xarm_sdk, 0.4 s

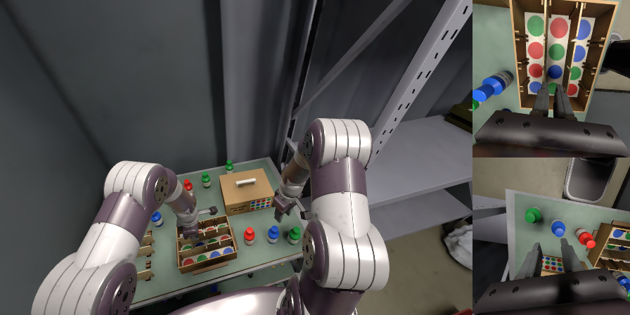R 366 -290 201, 0 0 -100, -36 93 0, 38. L 413 46 116, 1 -1 -100, -100 10 -1, 15. Base. Camera 23 -22 875, 70 -18 -69, -25 -97 0
right.set_servo_cartesian([365.8, -290.2, 200.8, -179.8, 0.0, -158.8])
right.set_gripper_position(342)
left.set_servo_cartesian([412.7, 45.6, 116.0, -179.3, -0.5, -95.5])
left.set_gripper_position(133)
base.move(0.0, 0.0, 0.0)

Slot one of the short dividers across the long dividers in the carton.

right.set_servo_cartesian([365.6, -289.9, 201.0, -179.7, 0.0, -158.9])
left.set_servo_cartesian([384.0, 143.4, 118.4, -179.5, -0.2, -95.9])
left.set_gripper_position(196)
